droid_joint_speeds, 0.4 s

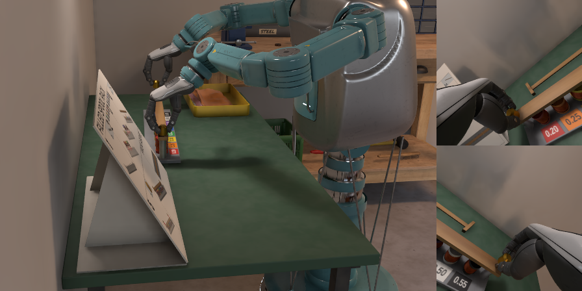R joints 83 59 -81 120 34 -75 77, 560 -267 111, 16 -3 -99, 97 -17 16, 14, tips 15 30 124, 21 60 126, 4 59 125. L joints 87 40 -86 110 37 -80 80, 577 159 94, 9 2 -100, -99 -10 -9, 14, tips 14 -31 124, 21 -60 126, 4 -60 126. Torso joints 231. Base. Camera 691 1512 535, -18 -92 -34, -98 18 3

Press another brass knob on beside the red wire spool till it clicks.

[0.00, 0.00, 0.00, 0.00, 0.00, 0.00, 0.00, 1.00, 0.000, 0.000, 0.000, 0.000, 0.000, 0.000, 0.000, 0.000, 0.000, -0.02, 0.00, -0.01, -0.01, -0.02, 0.01, 0.01, 1.00, 0.005, -0.019, -0.010, -0.001, 0.013, -0.007, 0.001, 0.007, -0.004, 0.000, 0.000, 0.000, 0.000]
